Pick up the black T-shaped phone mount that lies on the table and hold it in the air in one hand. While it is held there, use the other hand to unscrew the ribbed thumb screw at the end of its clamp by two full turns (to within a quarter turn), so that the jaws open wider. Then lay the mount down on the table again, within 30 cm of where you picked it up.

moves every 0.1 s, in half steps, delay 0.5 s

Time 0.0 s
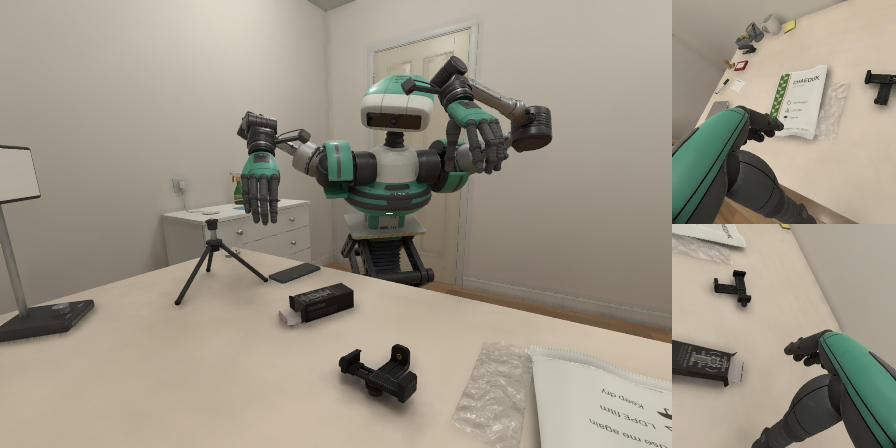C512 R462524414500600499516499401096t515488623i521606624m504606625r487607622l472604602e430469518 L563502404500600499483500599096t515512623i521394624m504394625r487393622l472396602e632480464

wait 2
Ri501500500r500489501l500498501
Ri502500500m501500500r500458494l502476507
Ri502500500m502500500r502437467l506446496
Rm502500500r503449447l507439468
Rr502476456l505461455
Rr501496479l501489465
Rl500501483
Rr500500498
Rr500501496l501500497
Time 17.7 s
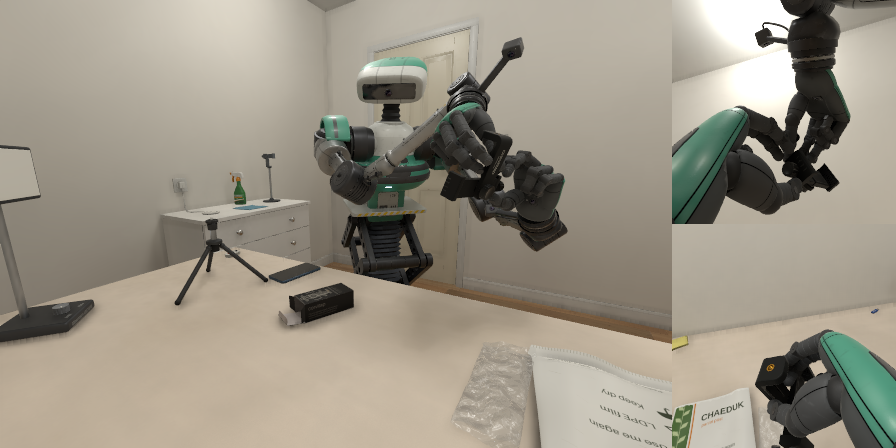C512 R551499358524574437411491456023t515528624i523567625m507565625r490543556l478542550e510512449 L563508371417497444488598514028t515475624i523432625m506432625r490460566l478461560e615532480

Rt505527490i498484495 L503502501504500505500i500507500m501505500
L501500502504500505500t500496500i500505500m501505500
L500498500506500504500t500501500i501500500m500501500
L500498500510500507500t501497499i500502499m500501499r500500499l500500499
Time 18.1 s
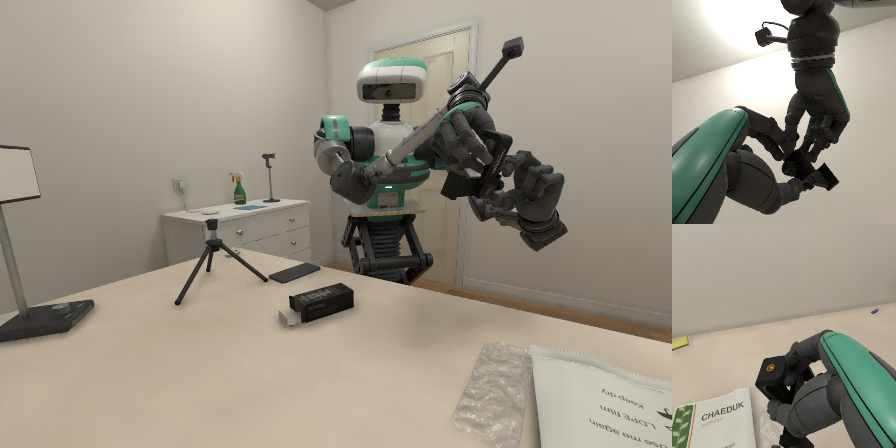C512 R551499358524574437411491456023t515528624i523567625m507565625r490543556l478542550e510512449 L563508371417497444487598514026t515474624i523433625m506433625r490460566l478461560e615532480

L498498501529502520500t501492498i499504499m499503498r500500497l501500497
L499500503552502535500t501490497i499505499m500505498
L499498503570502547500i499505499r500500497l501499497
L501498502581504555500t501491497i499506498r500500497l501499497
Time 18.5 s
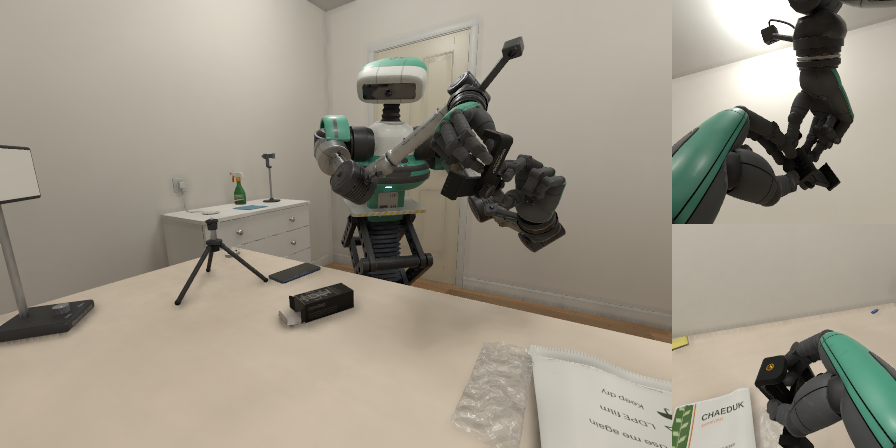C512 R551499358524574437411491456023t515528624i523567625m507565625r490543556l478542550e510512449 L564509371417497444484597518013t515467624i524440625m507439626r490460566l478461560e615533481

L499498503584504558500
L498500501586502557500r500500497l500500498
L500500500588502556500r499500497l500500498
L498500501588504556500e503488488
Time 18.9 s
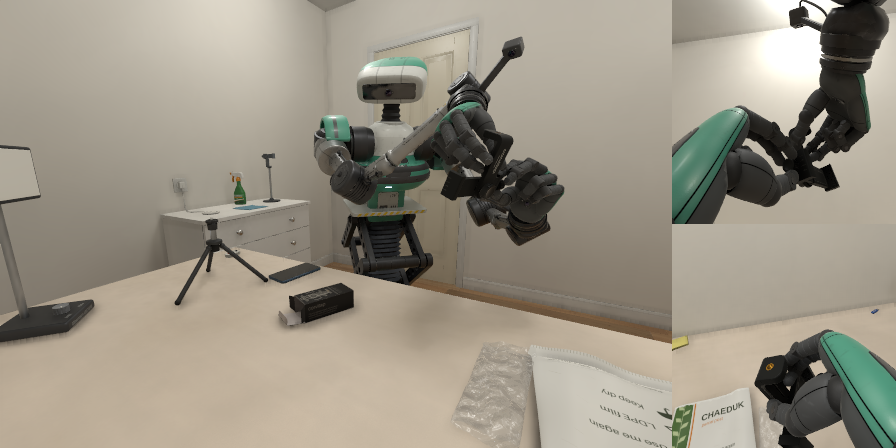C512 R551499358524574437411491456023t516528624i523567625m507565625r490543556l478542550e510512449 L564509371417497444464579550010t515465624i524441625m506440625r490460563l479461557e617540488

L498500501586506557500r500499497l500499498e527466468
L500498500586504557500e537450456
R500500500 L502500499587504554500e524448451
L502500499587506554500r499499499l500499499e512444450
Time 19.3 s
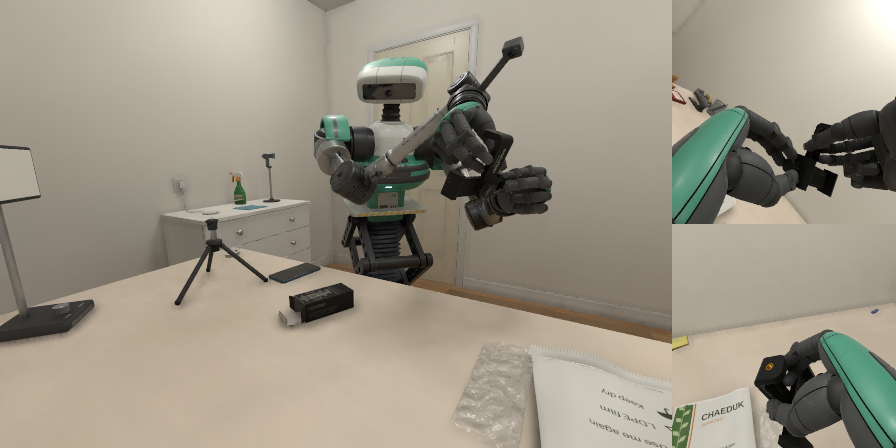C512 R551499358524574437411491456023t516528624i523567625m507565625r490543556l478542550e510512449 L564508371417496444444513582009t514465624i524441625m507440625r490460560l479460554e617543492

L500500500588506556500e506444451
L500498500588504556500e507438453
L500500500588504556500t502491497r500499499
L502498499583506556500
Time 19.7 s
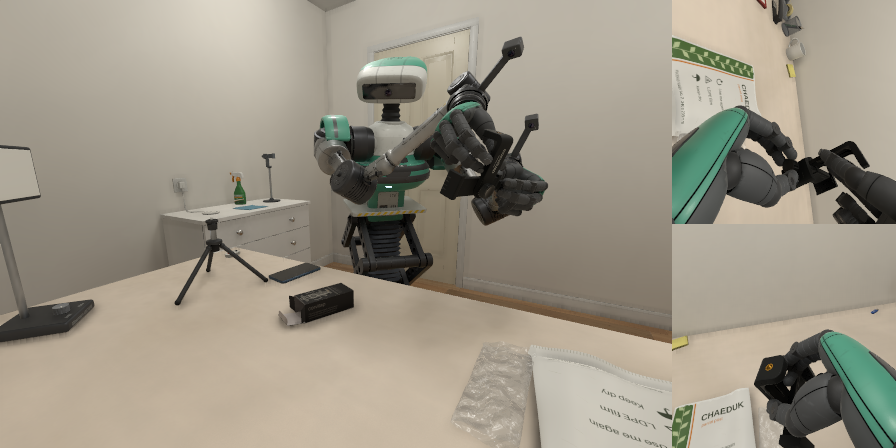C512 R551499358524574437411491456023t515528624i523567625m507565625r490543556l478542550e510512449 L564508371417496444462432562009t514465624i524441625m507440625r490459557l479459552e622534484

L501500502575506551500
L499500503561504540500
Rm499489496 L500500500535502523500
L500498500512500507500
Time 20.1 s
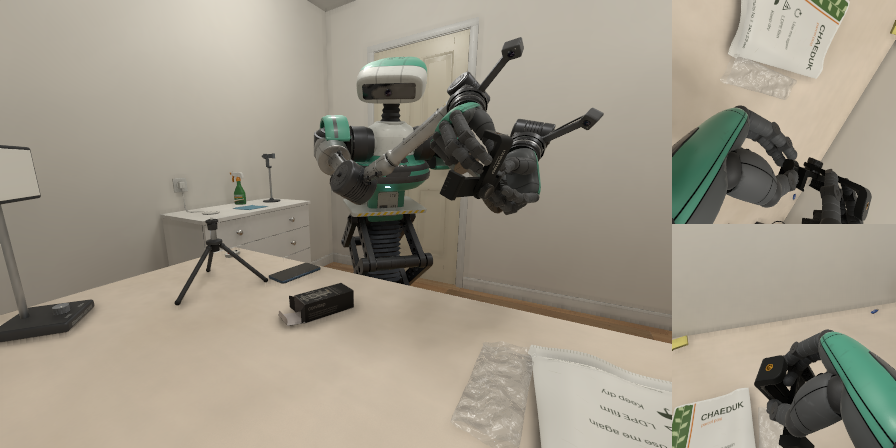C512 R551499358524574437411491456023t515528624i523567625m507565625r490543556l478542550e510512449 L564508371417497444495401513010t514466624i524441625m507440625r490458556l478458551e622522474

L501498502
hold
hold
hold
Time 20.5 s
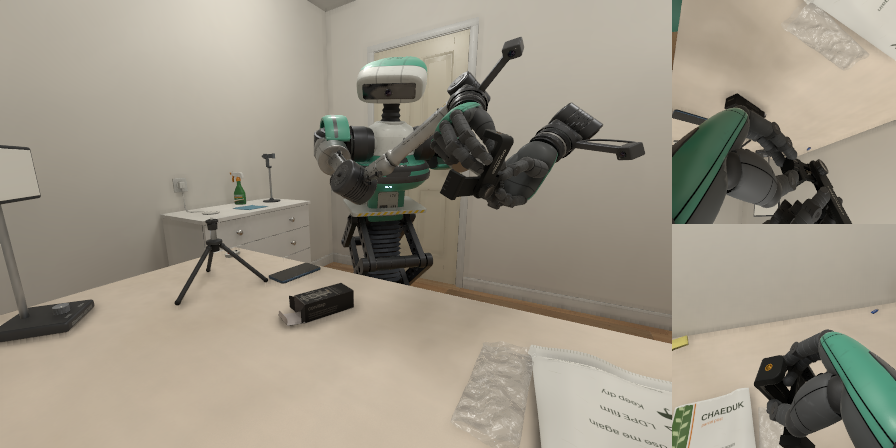C512 R551499358524574437411491456023t515528624i523567625m506565625r490543556l478542550e510512449 L564508371417496444525409468010t515466624i524441625m506440625r490458556l478458551e617515469

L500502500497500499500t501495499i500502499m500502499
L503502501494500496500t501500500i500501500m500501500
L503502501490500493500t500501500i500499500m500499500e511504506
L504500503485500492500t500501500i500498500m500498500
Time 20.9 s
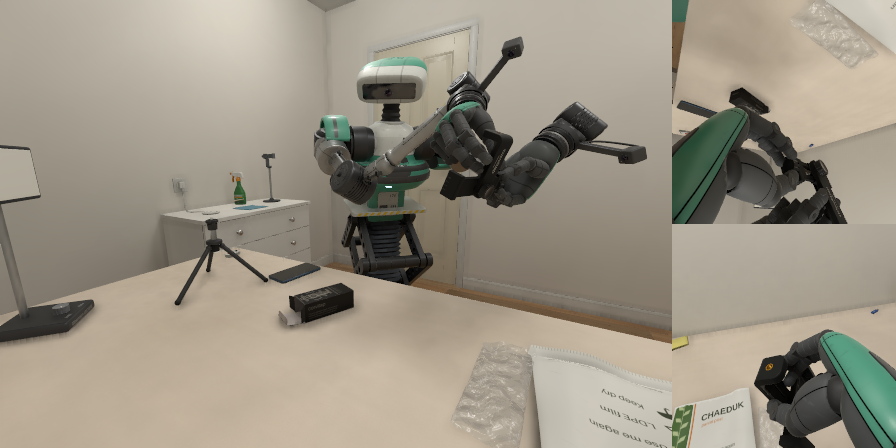C512 R551499358524574437411491456023t515528624i523567625m506565625r490543556l478542550e510512449 L564508371417497444525408468010t515466624i524441625m506441625r490458556l478458551e617515469

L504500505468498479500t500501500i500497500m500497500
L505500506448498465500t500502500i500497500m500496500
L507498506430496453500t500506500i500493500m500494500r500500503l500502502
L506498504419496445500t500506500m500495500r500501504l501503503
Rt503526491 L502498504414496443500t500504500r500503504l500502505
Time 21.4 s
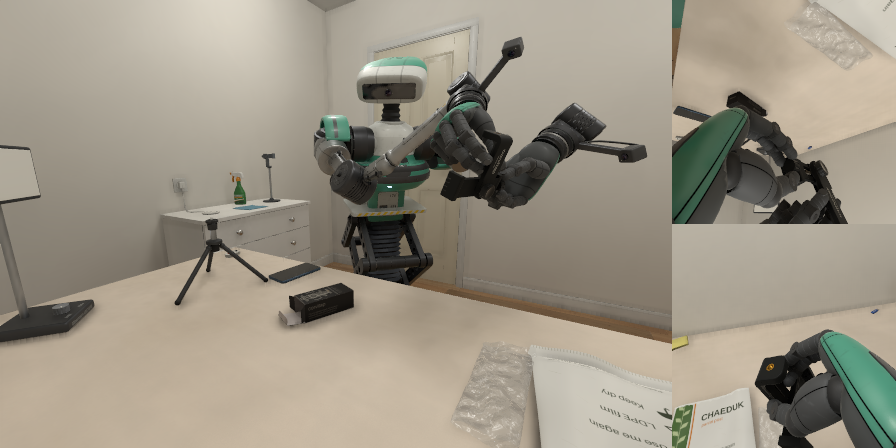C512 R551499358524574437411491456023t515528624i523567625m506565625r490543556l478542550e510512449 L564508371417497445522406474013t515468624i524441625m507440625r490458556l478458551e618516470

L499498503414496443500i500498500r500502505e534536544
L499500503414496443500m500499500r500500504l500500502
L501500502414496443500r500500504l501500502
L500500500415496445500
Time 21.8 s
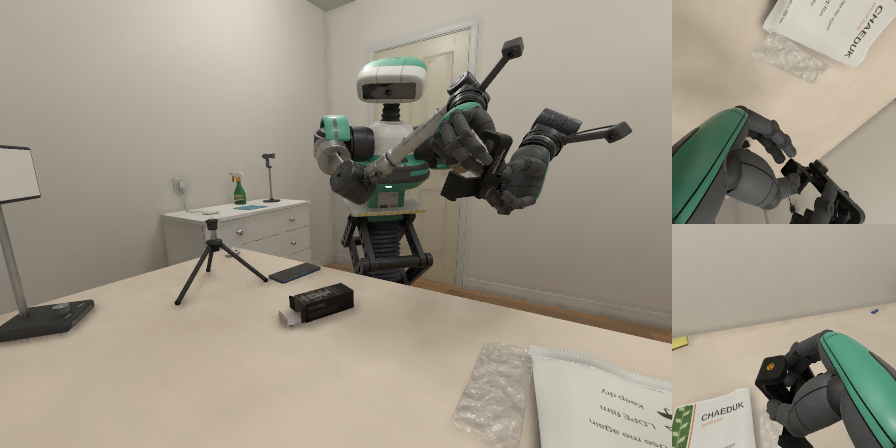C512 R551499358524574437411491456023t515528624i523567625m506565625r490543556l478542550e510512449 L566509371417497444488404523024t515473624i524434625m507434625r490458558l478460553e625524477

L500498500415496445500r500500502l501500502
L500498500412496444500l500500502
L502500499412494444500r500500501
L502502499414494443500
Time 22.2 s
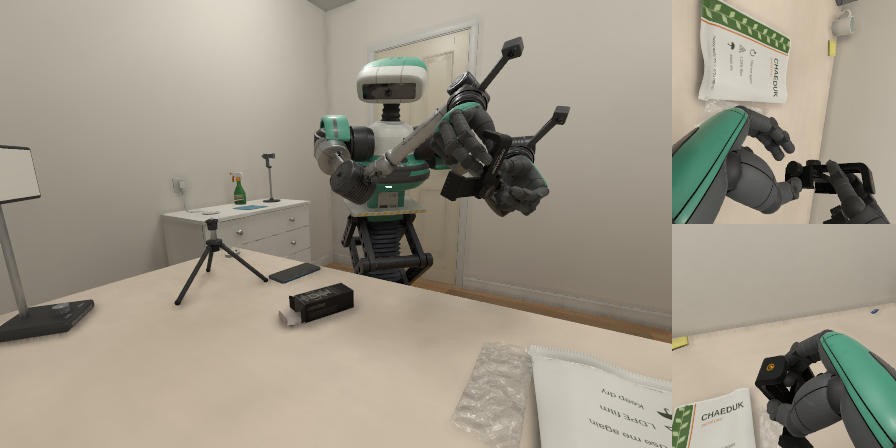C512 R551499358524574437411491456023t515528624i523567625m506565625r490543556l478542550e510512449 L566509372417497445456442569027t515474624i524432625m507432625r490460563l478461556e630532486

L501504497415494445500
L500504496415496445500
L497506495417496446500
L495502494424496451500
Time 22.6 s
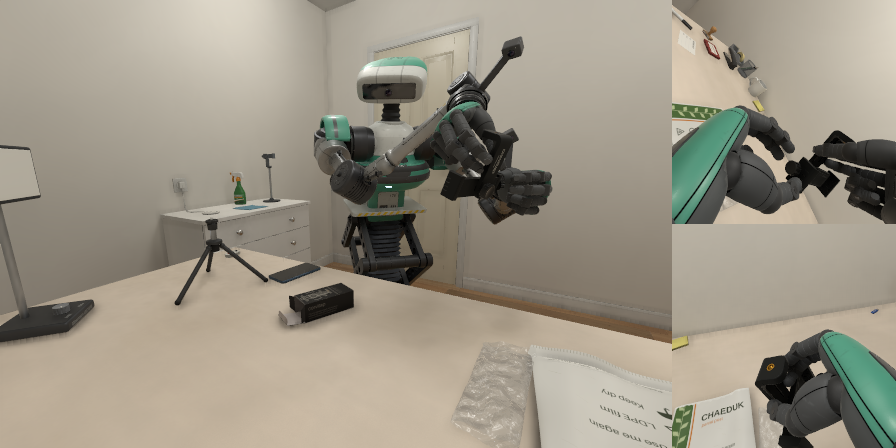C512 R551499358524574437411491456023t515528624i523567625m506565625r490543556l478542550e510512449 L566508372417497445446526580027t515474624i524432625m507432625r490460566l478461559e624540492

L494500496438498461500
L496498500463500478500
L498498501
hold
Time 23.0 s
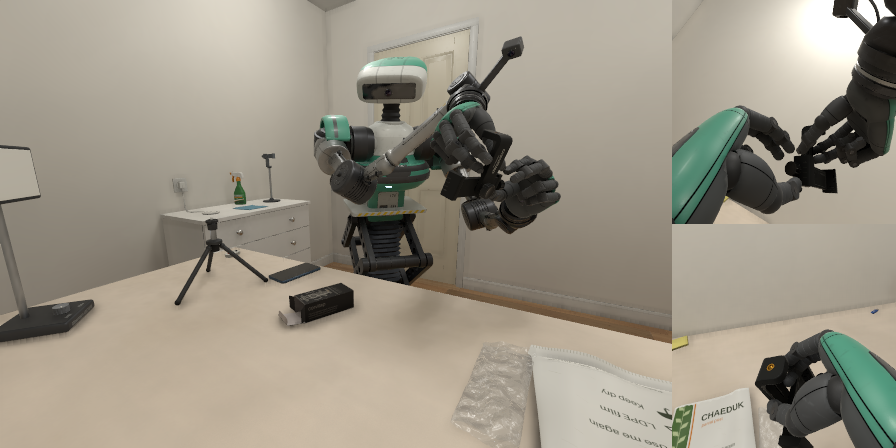C512 R551499358524574437411491456023t515528624i523567625m506565625r490543556l478542550e510512449 L565509372417498445466581548027t515474624i524432625m507432625r490460566l478461559e611541488

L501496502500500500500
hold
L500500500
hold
